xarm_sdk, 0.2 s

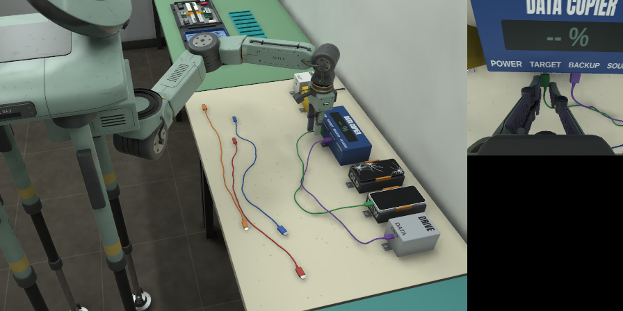R 766 89 55, 0 0 -100, 1 -100 0, 15. Base. Camera 225 -994 972, 18 73 -66, 97 -24 0
arm.set_servo_cartesian([766.2, 89.3, 55.4, -180.0, -0.1, 0.8])
arm.set_gripper_position(104)
base.move(0.0, 0.0, 0.0)

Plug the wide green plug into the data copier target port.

arm.set_servo_cartesian([771.3, 89.1, 55.4, -179.9, -0.1, 0.8])
arm.set_gripper_position(0)
